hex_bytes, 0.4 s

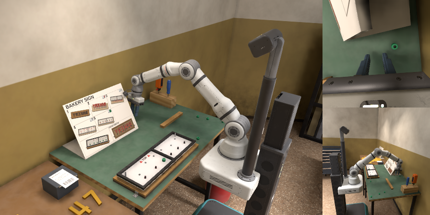R -125 887 1649, -9 99 -12, -71 2 70, 30. Base. Camera 1762, 3 45 89, 100 -6 0

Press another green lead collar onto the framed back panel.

86DA0884D8038346CDBA7800800800
